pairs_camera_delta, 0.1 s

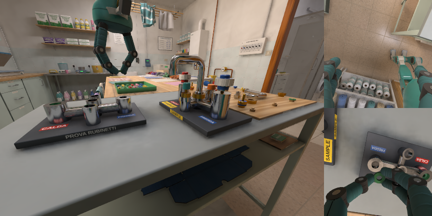R -118 -107 309, -3 95 32, -75 19 -63, 10, tips 0 -14 145, 12 13 146, -12 13 146. L -421 -43 -198, -1 94 34, 79 -21 58, 126, tips 0 75 145, 12 -74 147, -12 -74 147. Base. Head -38 20. Camera 1008, 0 -94 -34

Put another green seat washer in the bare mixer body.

R: position x=-48 y=+28 z=+3 rotation rx=+0.0 ry=+0.3 rz=+0.1 grip=-10 thumb thumb_x=+0 thumb_y=+7 thumb_z=-2 index index_x=+0 index_y=-6 index_z=-2 middle middle_x=+0 middle_y=-6 middle_z=-2 | L: position x=+0 y=+0 z=+0 rotation rx=+0.0 ry=+0.0 rz=-0.1 | base forward=+0 left=+0 turn_left=+0.0 | head pan=+0.1 tilt=-0.1
